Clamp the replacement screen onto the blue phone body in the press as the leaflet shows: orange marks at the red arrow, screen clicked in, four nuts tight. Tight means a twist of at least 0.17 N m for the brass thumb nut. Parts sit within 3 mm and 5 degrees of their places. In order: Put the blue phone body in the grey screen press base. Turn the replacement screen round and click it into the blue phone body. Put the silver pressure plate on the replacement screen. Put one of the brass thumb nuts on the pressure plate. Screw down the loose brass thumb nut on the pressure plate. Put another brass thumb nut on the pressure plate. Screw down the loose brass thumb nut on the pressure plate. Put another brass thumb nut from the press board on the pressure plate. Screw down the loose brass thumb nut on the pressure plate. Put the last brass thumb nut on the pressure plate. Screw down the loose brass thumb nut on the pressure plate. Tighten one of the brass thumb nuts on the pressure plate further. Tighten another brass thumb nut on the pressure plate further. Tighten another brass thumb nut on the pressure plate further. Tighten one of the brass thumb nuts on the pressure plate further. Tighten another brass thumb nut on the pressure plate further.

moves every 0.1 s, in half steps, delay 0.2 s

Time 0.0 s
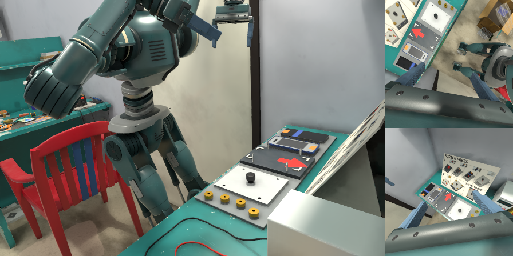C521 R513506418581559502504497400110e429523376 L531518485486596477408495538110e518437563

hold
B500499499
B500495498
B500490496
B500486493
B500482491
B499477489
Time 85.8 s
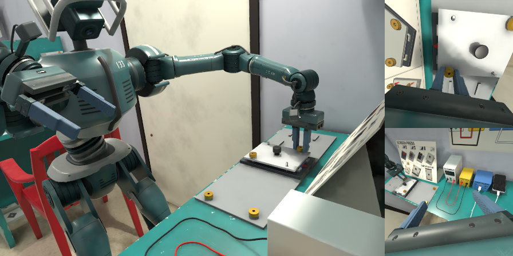C521 R455533354579559484483497402110e363549332 L576599439500600500443500582021e534531500

L500500500500614500500
L500500500500614500500
L500500500500606500500
L500500500500568500500
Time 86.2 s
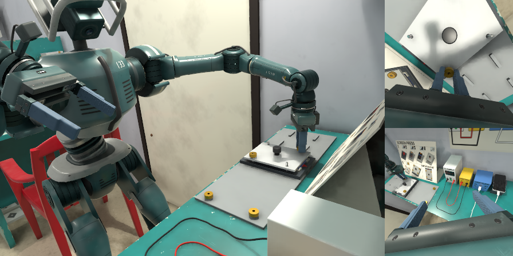C521 R455533354579559484483497402110e363549332 L576599439500600500524500597021e534531500

hold
L500500500500504500500
hold
L500500500500500500514
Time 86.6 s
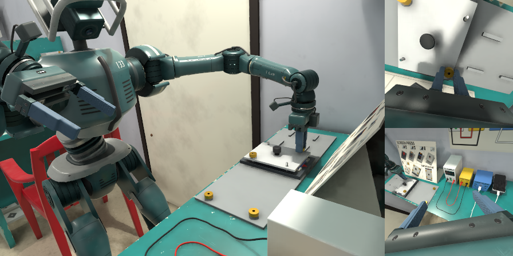C521 R455533354579559484483497402110e363549332 L576599439500600500561500579021e534532500

L500500500500500500509
hold
hold
L500500500500492500500
L500500500500450500500
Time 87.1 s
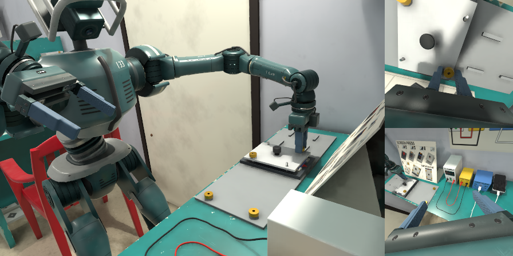C521 R455533354579559484483497402110e363549332 L576599439500600500561500579030e534532500

L500500500500404500500e501496501
L500500500500384500500
L500500500500380500500
L500500500500378500500e501496501
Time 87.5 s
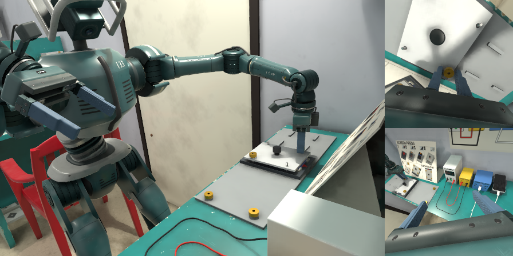C521 R455533354579559484483497402110e363549332 L576599439500600500529500596030e534532500

Re504504499 L500500500500378500500
L499500499500380500500e499492499
L500500500500380500500
L501498499500378500500
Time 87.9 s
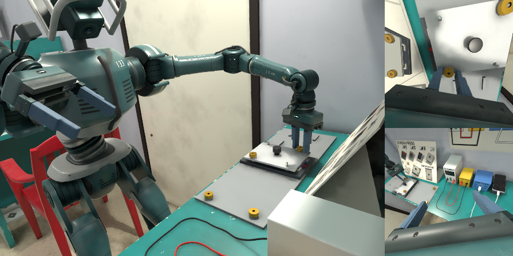C521 R455533354579559484483497402110e363549332 L576599439500600500443500582030e534531500

L500500500500378500500
L500500500500380500500
L500500500500380500500
L500500500500378500500
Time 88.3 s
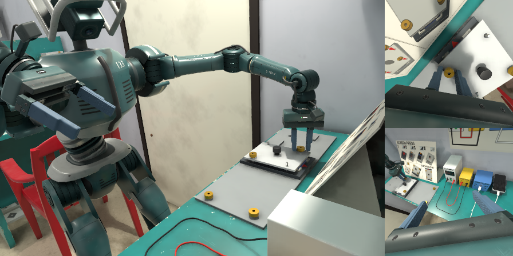C521 R455533354579559484483497402110e363549332 L576599439500600500400500507030e534531500

L500500500500378500500e499494501
L500500500500380500500
L500500500500380500500
L500500500500378500500
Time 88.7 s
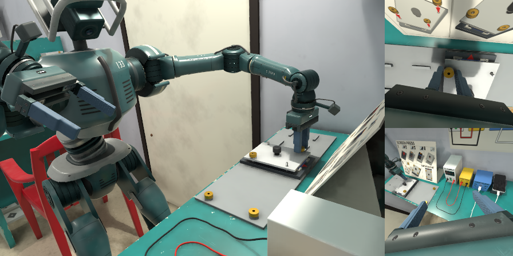C521 R455533354579559484483497402110e364549332 L576599439500600500432500426030e534530500

L500500500500378500500e502494496
L500500500500380500500
L500500500500380500500
L499500501501378501500
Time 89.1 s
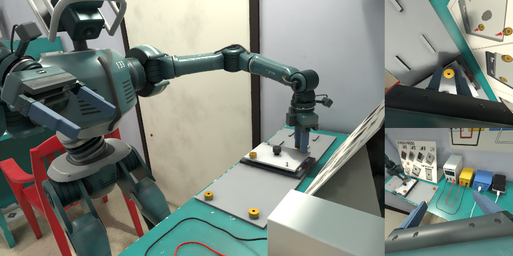C521 R455533354579559484483497402110e364549332 L576599439500600500515500401030e534530500

L500500500501378501500
L500500500500380500500e500492497
L500500500500386500500
L500498500500416500500
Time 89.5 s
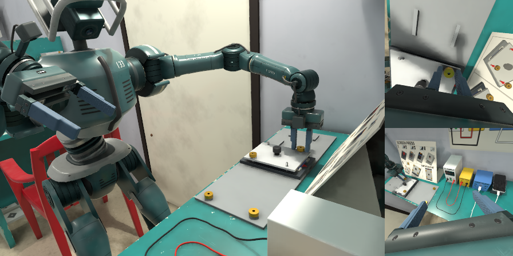C521 R455533354579559484483497402110e363549332 L576599439500600500587500450030e534529500

L500500500500450500486
L500500500500478500500
hold
hold
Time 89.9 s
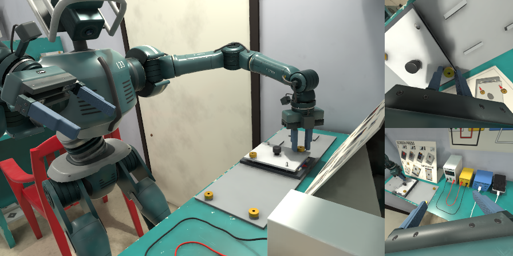C521 R455533354579559484483497402110e364549332 L576599439500600500599500511026e534528500

L500500500500508500491
L500500500500548500500
L500500500500590500500
L500500500500610500500
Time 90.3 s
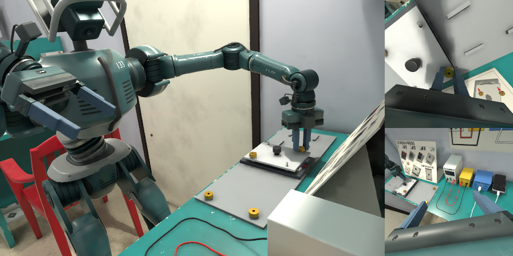C521 R455533354579559484483497402110e364549332 L576599439500600500599500512022e534528500

L500500500500614500500
L500500500500614500500
L500500500500614500500e502498496
L500500500500614500500
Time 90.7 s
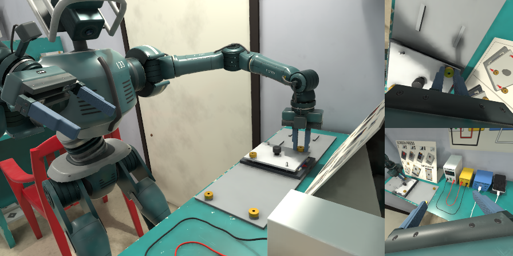C521 R455533354579559484483497402110e364549332 L576599439500600500581500442021e534529500

L500500500500614500500
L500500500500614500500
L500500500500614500500
L500500500500614500500
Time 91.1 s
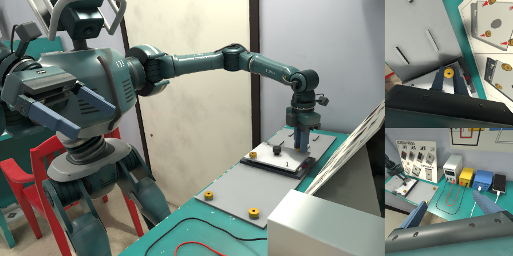C521 R455533354579559484483497401110e363549332 L576599439500600500510500401021e534530500

L500500500500614500500
L500500500500614500500e499498501
L500500500500614500500
L501500499500616500500
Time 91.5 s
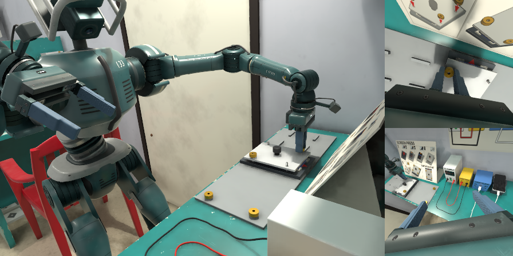C521 R455533354579559484483497402110e363549332 L576599439500600501433500426021e534531500

L500500500500616500500
L500500500499614501500
L500500500499614501500
Re499500499 L500500500500614500500e500496500
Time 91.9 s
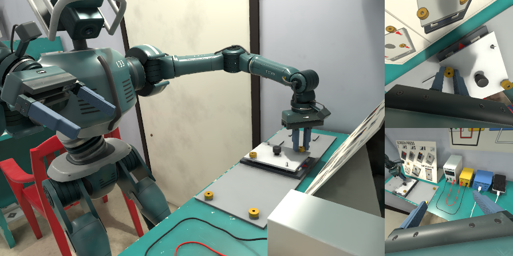C521 R455533354579559484483497402110e363549332 L576599440500600501400500502021e534531500

L500500500500614500500
L500500500500614500500
L500500500500614500500
L500500500500614500500
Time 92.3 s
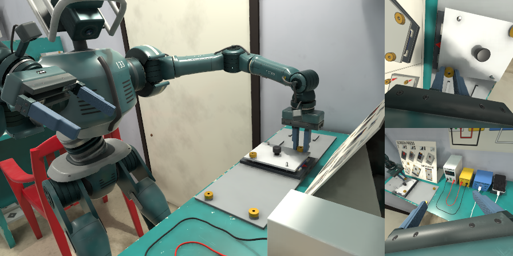C521 R455533354579559484483497402110e363549332 L576599439500600500435500576021e534531500

L500500500500614500500
L500500500500614500500
L500500500500606500500e501498501
L500500500500568500500
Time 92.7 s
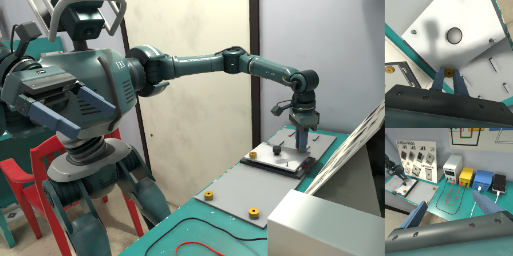C521 R455533354579559484483497402110e363549332 L576599439500600500514500599021e534532500

L500500500500526500500
hold
hold
L500500500500500500515
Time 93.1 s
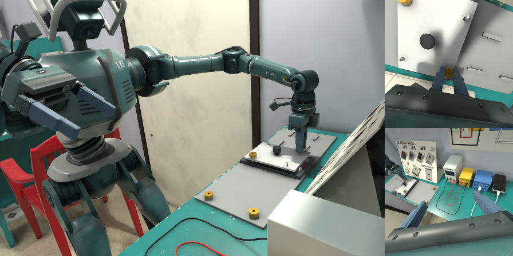C521 R455533354579559484483497402110e363549332 L576599439500600500561499579021e534532500

L500500500500500500509
hold
hold
hold
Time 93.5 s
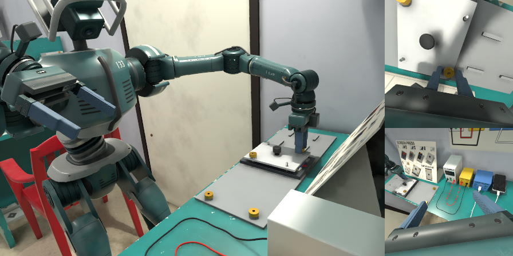C521 R455533354579559484483497402110e363549332 L576599439500600500561499579036e534532500

hold
hold
hold
L500500500500492500500
L500500500500450500500
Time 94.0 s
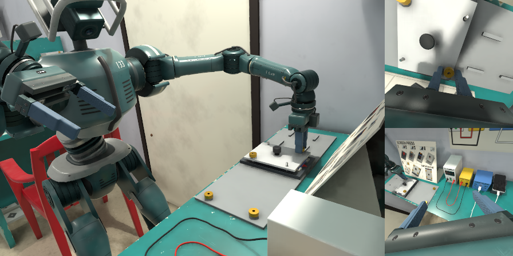C521 R455533354579559484483497402110e363549332 L576599439500600500561499579030e534532500

L500500500500404500500
L500500500500384500500
L500500500500380500500e501496501
Re506506500 L500502500500378500500
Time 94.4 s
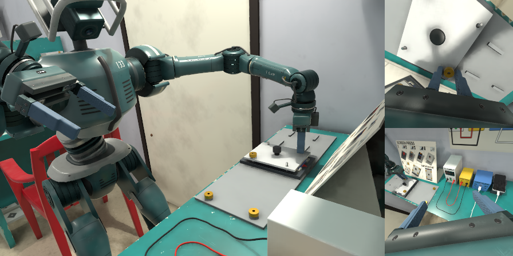C521 R455533354579559484483497402110e363549332 L576599439500600500529499596030e534532500

L500500500500378500500
L500500500500380500500
Re499500499 L500500500500380500500e500492500
L500500500500378500500
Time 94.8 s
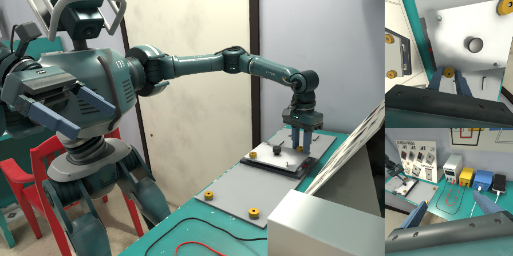C521 R455533354579559484483497402110e364549332 L576599439500600501444500583030e534532500

L501498499499378499500
L500500500500380500500
L499500501500380500500
L499500499500378500500
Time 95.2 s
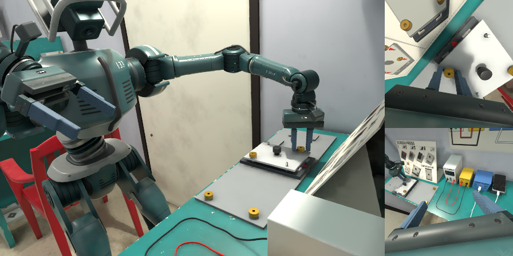C521 R455533354579559484483497402110e364549332 L576599439500600500400500507030e534531500

L500500500500378500500e499494501
L500500500500378500500
L500500500500380500500
L500500500500380500500
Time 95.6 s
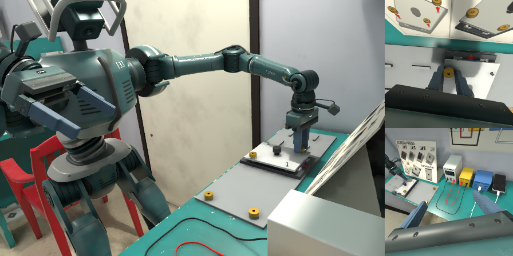C521 R455533354579559484483497402110e364549332 L576599439500600500432500427030e534530500

L500500500500378500500
L500500500500378500500e500492497
L500500500500380500500
L500500500500380500500
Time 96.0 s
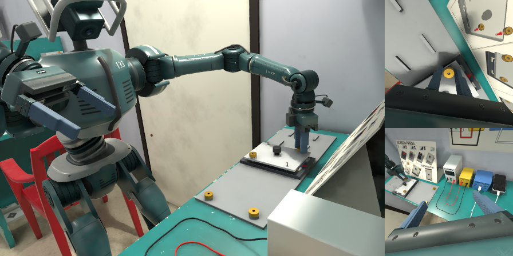C521 R455533354579559484483497402110e364549332 L576599439500600500515500401030e534530500

L500500500500380500500
L500500500501378501500
L500500500501384501500
L500500500500416500500
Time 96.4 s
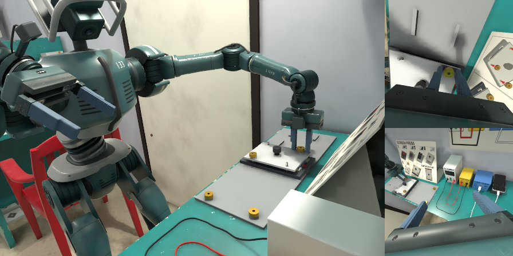C521 R455533354579559484483497402110e364549332 L576599439501600500586499450030e534529500

L500500500500452500486e499494501
L500500500500478500500
L500500500
hold
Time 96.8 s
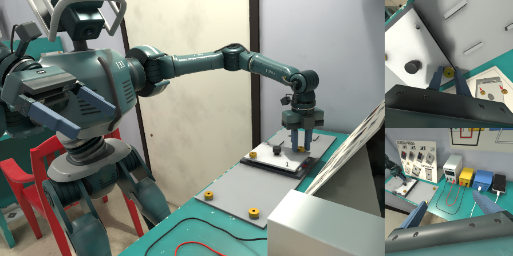C521 R455533354579559484483497401110e364549332 L576599439500600500599500511024e534529499

L500500500500510500500
L500500500500548500492
L500500500500590500500
L500500500500610500500
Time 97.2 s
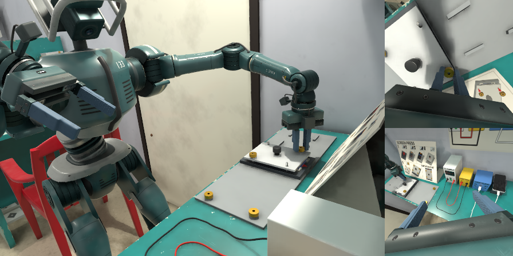C521 R455533354579559484483497402110e364549332 L576599439500600500599500511022e534528499

L500500500500612500500
L500500500500614500500e499496501
L500500500500614500500
L500500500500614500500
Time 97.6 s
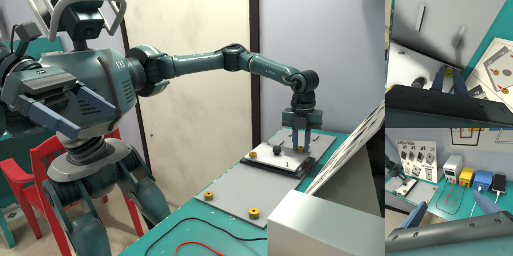C521 R455533354579559484483497402110e364549332 L576599439500600500581500442021e534530500

L500500500500614500500
L500500500500614500500
L500500500500614500500
L500500500500614500500
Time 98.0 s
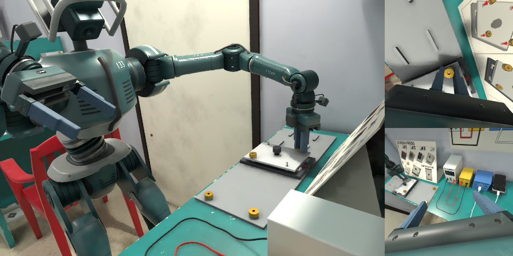C521 R455533354579559484483497402110e364549332 L576599439500600500510500401021e534530500

L500500500500614500500
L500500500500614500500e499494501
L500500500500614500500
L500500500500614500500
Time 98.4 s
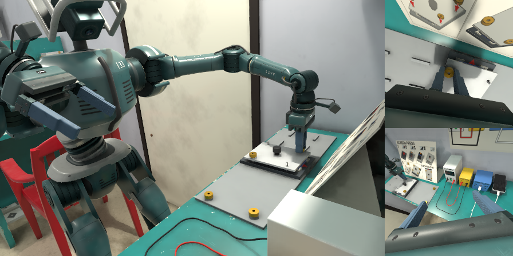C521 R455533354579559484483497402110e364549332 L576599439500600500432501426021e534531500

L500500500500614500500
L500500500500614500500
L500500500500614500500
L500500500500614500500
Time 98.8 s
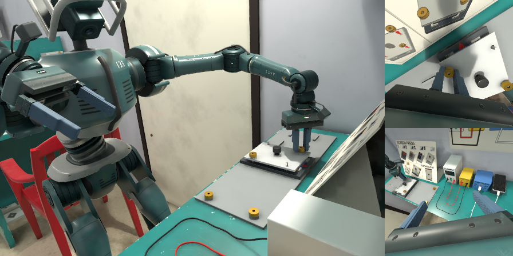C521 R455533354579559484483497402110e364549332 L576599439500600500400500501021e534531500

L500500500500614500500
L500500500500614500500e501498499
L500500500500614500500
L500500500500614500500
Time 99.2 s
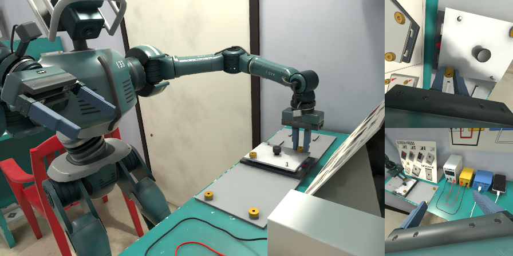C521 R455533354579559484483497402110e364549332 L576599439500600500435500576021e534532500

L500500500500614500500
L500500500500616500500
L500500500500608500500
L500500500500568500500
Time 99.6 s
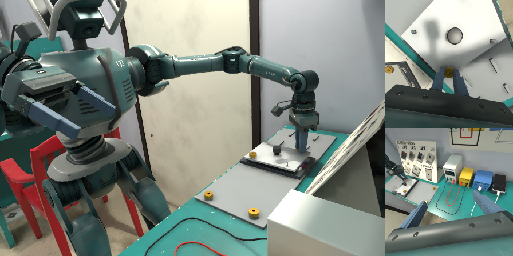C521 R455533354579559484483497402110e363549332 L576599439500600500513500599021e534532500

hold
hold
hold
L500500500500500500514
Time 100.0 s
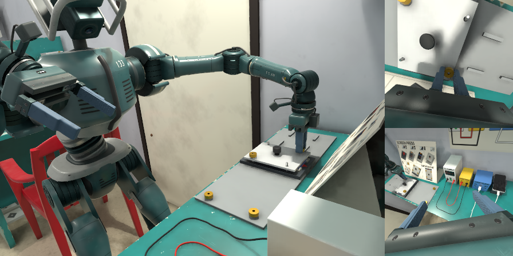C521 R455533354579559484483497402110e363549332 L576599439500600500560500580021e534533500

L500500500500500500509
hold
hold
L500500500500474500500
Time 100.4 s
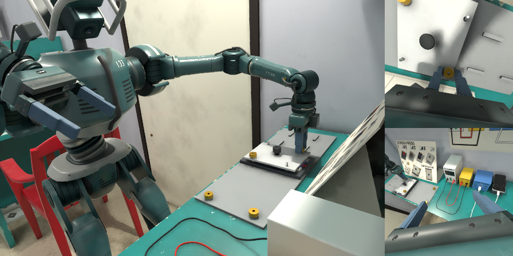C521 R455533354579559484483497402110e363549332 L576599439500600500560500580030e534533500

L500500500500430500500e501492499
L500500500500398500500
L499498499500388500500
L500500500500386500500
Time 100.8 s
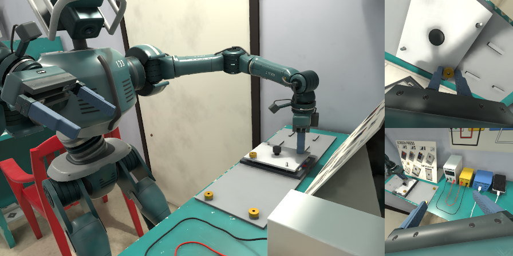C521 R455533354579559484483497402110e363549332 L576599439500600500531500595030e534532500

L500500500500386500500
L500500500500386500500
Re501500499 L500500500500386500500e500494500
L500502500500386500500
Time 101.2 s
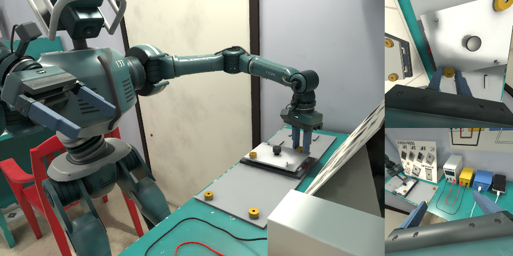C521 R455533354579559484483497402110e363549332 L576599439500600500449500586030e534532500

L500500500500386500500
L500500500500386500500
L500500500500384500500
L500500500500384500500e499490499
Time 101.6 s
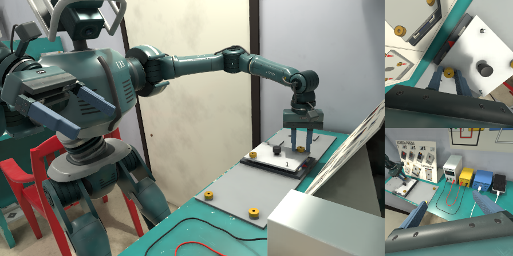C521 R455533354579559484483497402110e363549332 L576599439500600500402500519030e534531500

L500500500500386500500
L500498500500386500500
L500500500500386500500
L500500500500386500500
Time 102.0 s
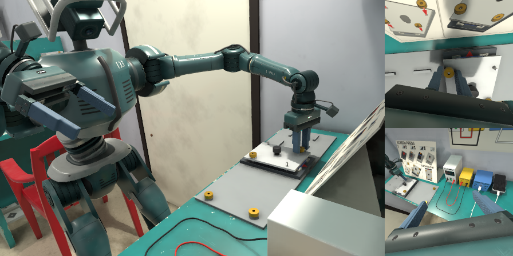C521 R455533354579559484483497402110e363549332 L576599439500600500421500439030e534530500

L500500500500386500500
L500500500500404500500
L500500500500438500500
L500500500500468500479
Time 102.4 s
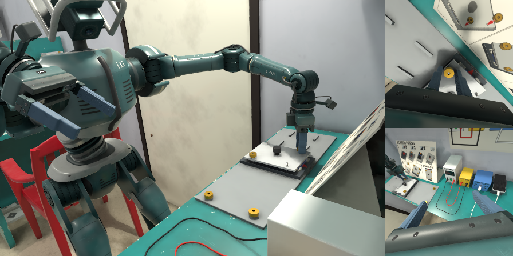C521 R455533354579559484483497402110e363549332 L576599439500600500492500400030e534530500

hold
hold
L500500500500500500500
hold
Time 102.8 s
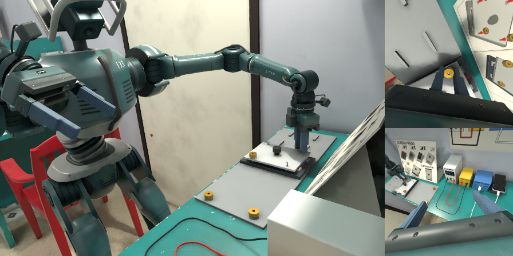C521 R455533354579559484483497402110e363549332 L576599439500600500514500401022e534530500

hold
L500500500500526500500
L500500500500574500500
L500500500500608500500e500496497
L500500500500618500500
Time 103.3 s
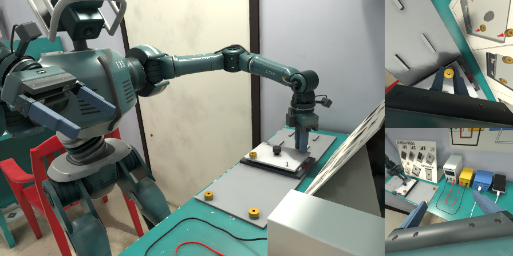C521 R455533354579559484483497402110e363549332 L576599439500600500499500400021e534530500

L500500500500618500500
L500500500500618500500
L500500500500620500500
L500500500500620500500
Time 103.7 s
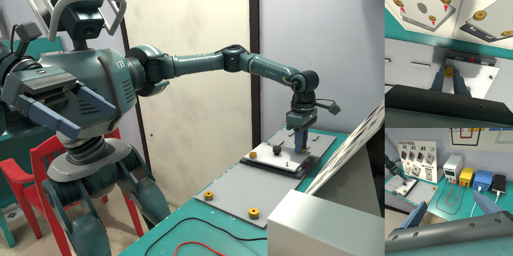C521 R455533354579559484483497402110e363549332 L576599439500600500423500436021e534530500

L500500500500620500500
L500500500499620499500e499496501
L500500500499620499500
L500500500500620500500
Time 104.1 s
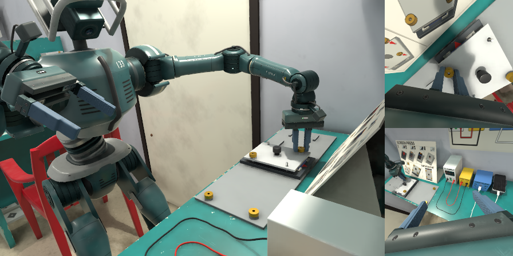C521 R455533354579559484483497402110e363549332 L576599439500600500402500519021e534531500

L500500500500618500500
L500500500500618500500
L500500500500604500500
L500500500500574500500
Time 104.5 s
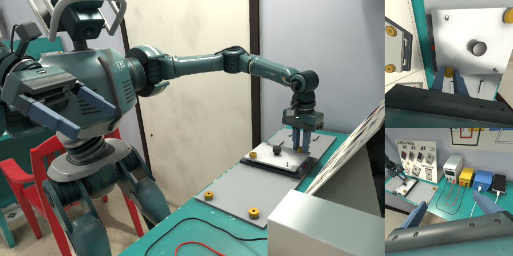C521 R455533354579559484483497402110e363549332 L576599439500600500452500588021e534531500

L500500500500546500500
L500500500500526500500
L500500500500514500500
L500500500500508500500
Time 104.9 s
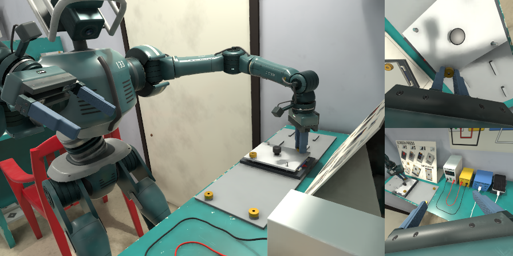C521 R455533354579559484483497402110e363549332 L576599439500600500500500600021e534532500

hold
hold
L500500500500500500515
L500500500500500500512
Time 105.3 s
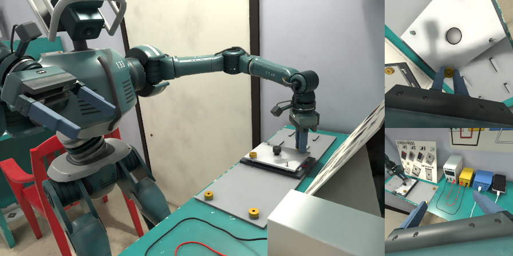C521 R455533354579559484483497402110e363549332 L576599439500600500505500600021e534532500

hold
hold
L500498500
L500482500
L496468496500496500504
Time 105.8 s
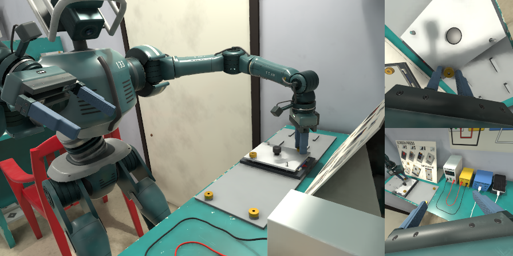C521 R455533354579559484483497402110e363549332 L576599439500600500505500600033e534532500

L480468475500480500500e499480493
L463480453500460500500
L447492435500442500500
L436498423500432500500
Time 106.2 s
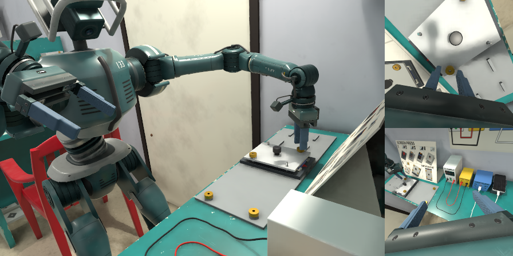C521 R455533354579559484483497402110e363549332 L574594437500600500498500600037e534530500

L432500419500428500500
L432502419499428501500
L432502419499428501500
L434502417500426500500e492494432
